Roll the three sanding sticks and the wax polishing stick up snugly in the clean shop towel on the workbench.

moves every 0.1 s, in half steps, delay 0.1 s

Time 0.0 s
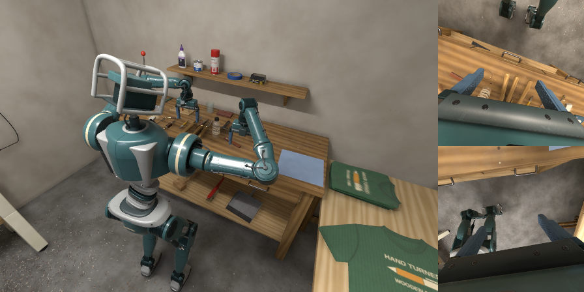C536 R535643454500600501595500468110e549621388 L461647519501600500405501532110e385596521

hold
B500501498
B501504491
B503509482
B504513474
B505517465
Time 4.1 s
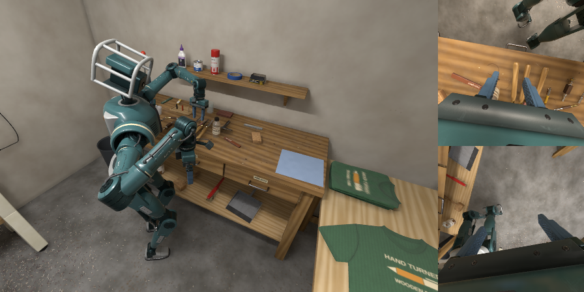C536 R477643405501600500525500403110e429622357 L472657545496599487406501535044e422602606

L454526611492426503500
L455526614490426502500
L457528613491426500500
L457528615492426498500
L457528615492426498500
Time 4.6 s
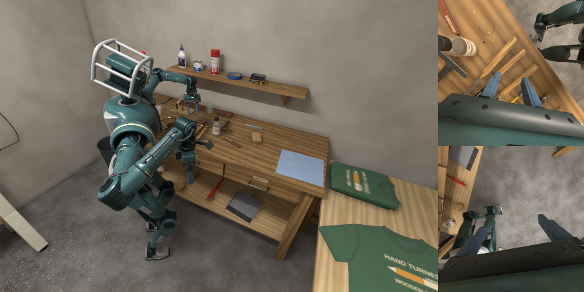C536 R477643405501600500525500403110e429622357 L460663572506598479404501473044e395615619

L458526617491426496500
L458526617492426494500
L458526616495426493500
L459528618495426493500e416562472
L459526623495426491500e427560468
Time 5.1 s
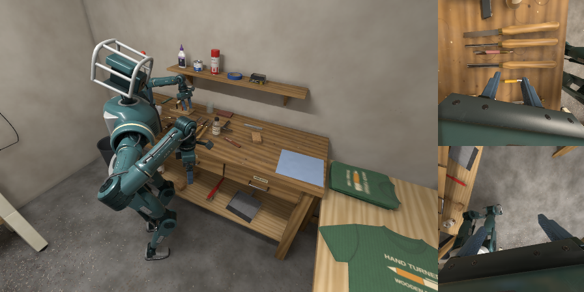C536 R477643405501600500525500403110e429621357 L447671607528595484450500414044e359637616

L459526623497426492500e442550469
L457528624499426493500e448536470
L458526622500426491500e458528472
L457526624503426490500e465520476
L456524625503426490500e476518481
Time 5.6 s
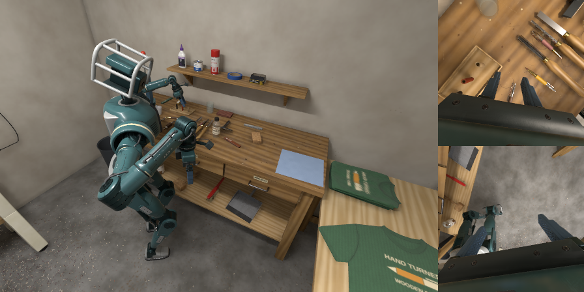C536 R477643405501600500525500403110e429621357 L434679640539592507517500402044e346647608

L454524625504426491500e487516487
L452526628506424492500e496506496
L451526625508426493500e502500501
L450524627508424493500e512496508
L450522627510424494500e522490515
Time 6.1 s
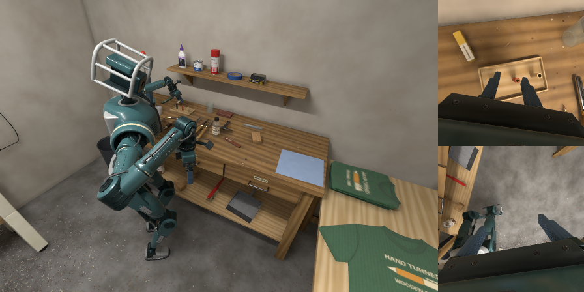C536 R477643405501600500525500403110e429621357 L422686670533588533572500430044e344649607

L449524622512428495500e528486520
L456518603511438496500e531480522
L467512580507452499500e534480521
L484504546506474501500e525482517
L496498516504492500500e508492506
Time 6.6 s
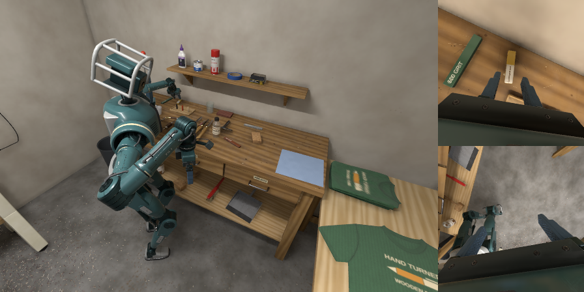C536 R477643405501600500525500403110e429621357 L409691696511584553598500480044e352644612

hold
hold
hold
hold
L504500500
hold
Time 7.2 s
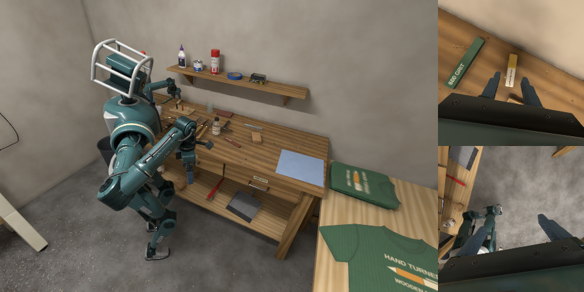C536 R477643405501600500525500403110e429621357 L409691697511584554598500480044e352644612

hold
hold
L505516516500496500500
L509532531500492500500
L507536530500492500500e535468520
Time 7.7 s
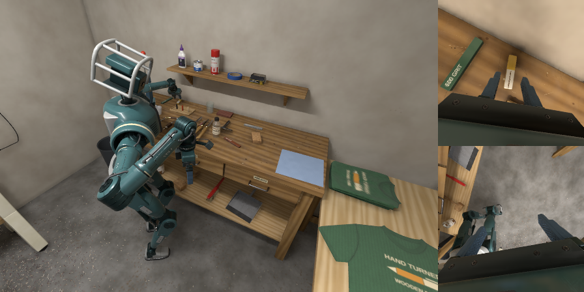C536 R477643405501600500525500403110e429621357 L410693699510584554598500482044e354643613

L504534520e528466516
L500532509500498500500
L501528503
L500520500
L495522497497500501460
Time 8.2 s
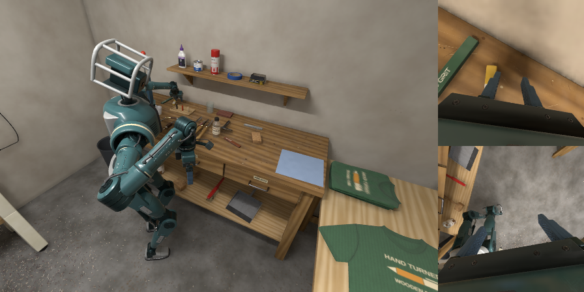C536 R477644405501600501525500403110e429621357 L412699703508583556599500485044e361636617

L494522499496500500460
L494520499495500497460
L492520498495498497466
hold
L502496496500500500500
